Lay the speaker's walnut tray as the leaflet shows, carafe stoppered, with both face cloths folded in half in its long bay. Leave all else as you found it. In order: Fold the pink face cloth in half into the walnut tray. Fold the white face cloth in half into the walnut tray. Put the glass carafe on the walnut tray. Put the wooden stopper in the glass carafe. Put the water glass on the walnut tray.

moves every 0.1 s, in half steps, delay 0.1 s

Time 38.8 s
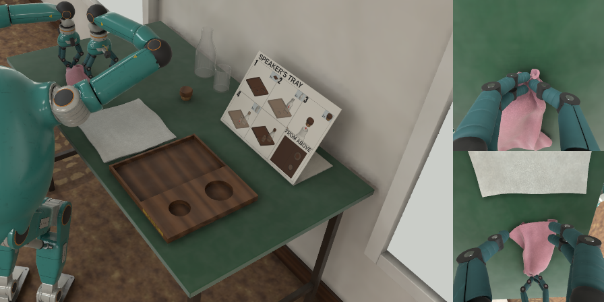C540 R406770673500600500420500440063t500460646i512540647m488540647e464716626 L365793725501600500580499561000t500509643i512495645m488493644e299736692

R465538506t500512500i500488500m500488500
R461540507500502500500t500502500i500499500m500499500
R461542507500502500500t500508498i500494499m500494499
R465542506500502500500t500504500i500496500m500496500e481512531
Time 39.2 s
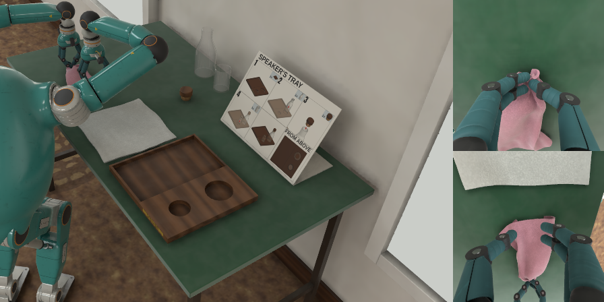C540 R399778675500600500420500441038t500473646i512527647m488528647e460716632 L365793725501600500580499561000t500509643i512495645m488493644e299736692

R471540505t500505500i500495500m500494500
R478540504501502502500t500500501i500498500m500498500
R486538504t500510497i500492498m500492498
R495536503t500501500i500498500m500498500
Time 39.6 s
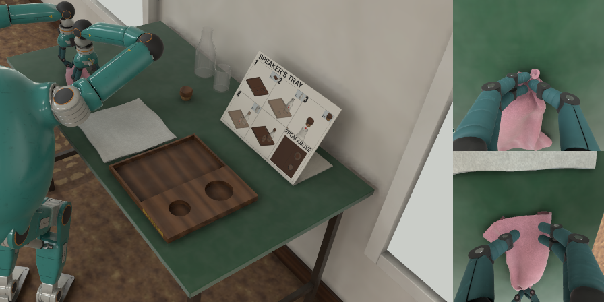C540 R392787676500600500419500442029t500477645i512524647m488523647e457718638 L365793725501600500580499561000t500509643i512495645m488493644e299736692

R498532501t500506498i500496499m500495499
R498524501t500496501i500501501m500501501
R500516500t500497501
R500508500
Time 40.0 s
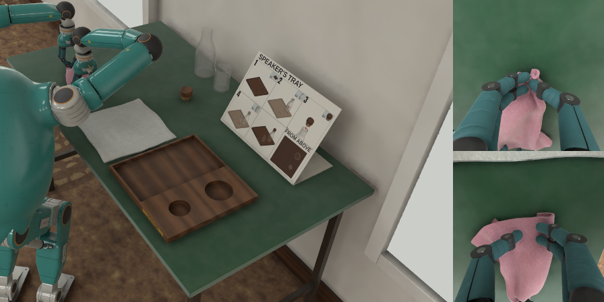C540 R392794676500600500419500442021t500482644i512520646m488519646e456720640 L365793725501600500580499561000t500509643i512495645m488493644e299736692

hold
Rm500501500
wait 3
R501504502
hold
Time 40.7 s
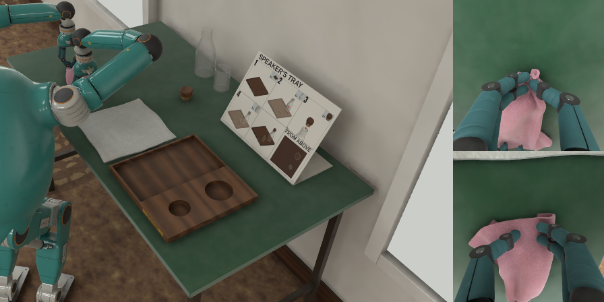C540 R392795676500600500419500442025t500478645i512520646m488521647e456720640 L365793725501600500580499561000t500509643i512495645m488493644e299736692

R500504500
R500504500
R497506499i500501500
R487504495
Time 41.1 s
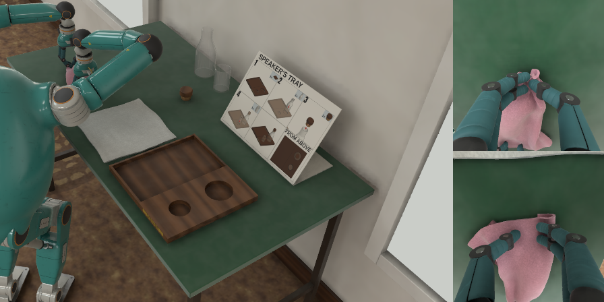C540 R392795676499600500419500442025t500478645i512520646m488520646e456720640 L365793725501600500580499561000t500509643i512495645m488493644e299736692

R473502491
R467502487i500503501m500502501
R465504488m500503501
R467504487i500504501
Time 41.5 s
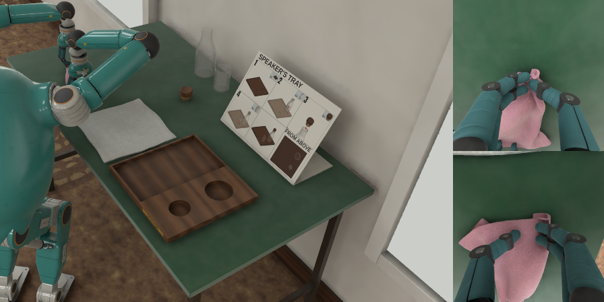C540 R386795674500600500419500442024t500478645i512519646m488519646e453720643 L365793725501600500580499561000t500509643i512495645m488493644e299736692

R478504491500502500500i500505502m500504501
Rm500505501
R496502500500500500500i500506502m500506501
Ri500507502m500507502
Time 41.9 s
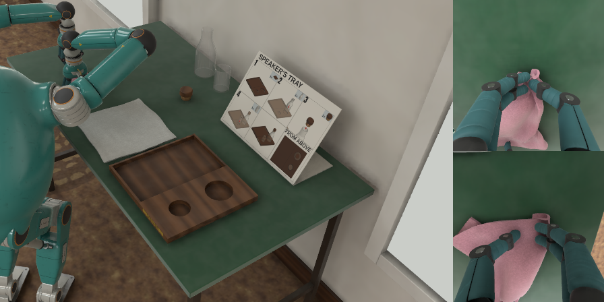C540 R383796672500600500418500443023t500478645i512518646m488518646e450719645 L365793725501600500580499561000t500509643i512495645m488493644e299736692

hold
R500500500i500507502m500506502
R500490500i500507502
R497478499t500497500i500509502m500508501
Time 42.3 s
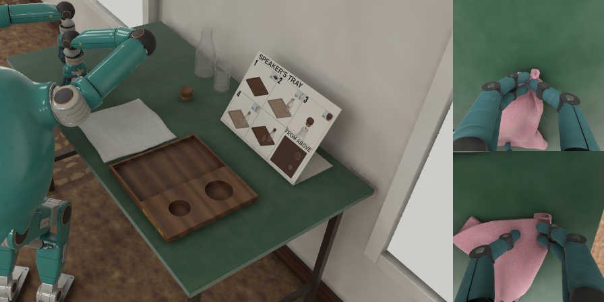C540 R383795673500600500418500442026t500478645i512521647m488521647e450719645 L365793725501600500580499561000t500509643i512495645m488493644e299736692

R502460499500504500500t500489500i500517500m500516500
R510446502500508500500i500509499m500509499e510488484
R516446506498512501500i500504499m500504499
R519458507498516501500i500498499
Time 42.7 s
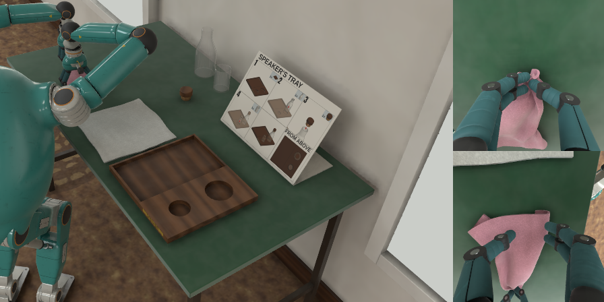C540 R384785672500600500416500446048t500469646i512534647m488534647e451716642 L365793725501600500580499561000t500509643i512495645m488493644e299736692

R516470506500514500500m500498500
R512484503500508500500
R506492504500504500500m500499500
hold
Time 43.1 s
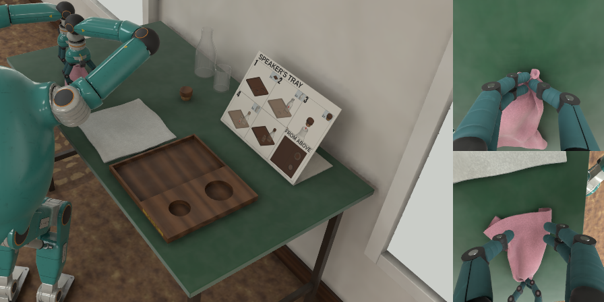C540 R387780673500600500412500453048t500467645i512533647m488532647e453714639 L365793725501600500580499561000t500509643i512495645m488493644e299736692

hold
R500502500
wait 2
R510510506499496498500
R518520514501492497500
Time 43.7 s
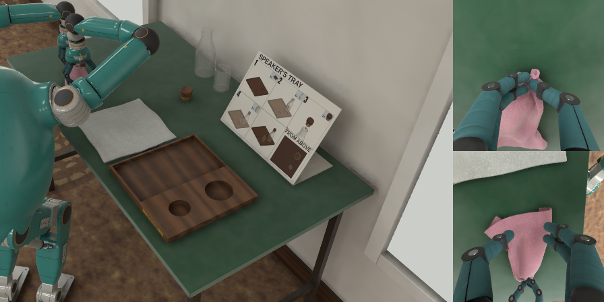C540 R387780673500600500412500453048t500467645i512533647m488532647e453714639 L365793725501600500580499561000t500509643i512495645m488493644e299736692

R525530519503488496500
R528536522503484496500
R524538517501486497500
R518538514501490497500
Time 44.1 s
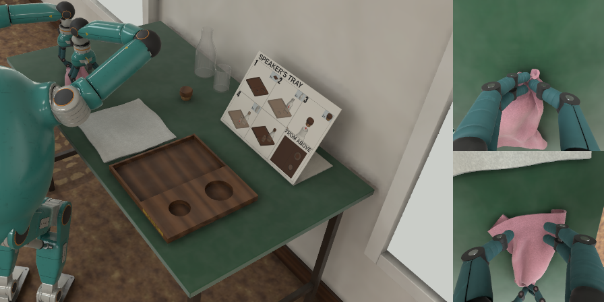C540 R392786677502600501416502446048t500467645i512533647m488532647e455716639 L365793725501600500580499561000t500509643i512495645m488493644e299736692

R511536510501494497500e505520506
R506532504e504516505
R503524501e502510504
R501516502e499504503
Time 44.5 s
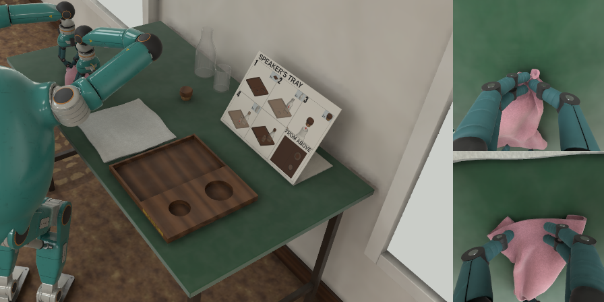C540 R395793679503600502419504441048t500467645i512533647m488532647e456720640 L365793725501600500580499560000t500509643i512495645m488493644e299736692

hold
R500502500
R500502500
hold
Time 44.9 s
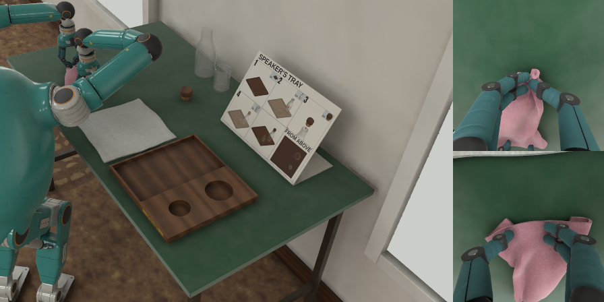C540 R395795679503600502419504442048t500467645i512532647m488532647e455720640 L365793725501600500580499560000t500509643i512495645m488493644e299736692

Ri500499500
R500504500t500499500
R500506500
R501506502
R501506502
hold
hold
R501506502
hold
Rm500501500
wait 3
R501508502t500504500i500496500m500497500
Rt500505500i500495500m500496500
hold
Rt500501500m500496500
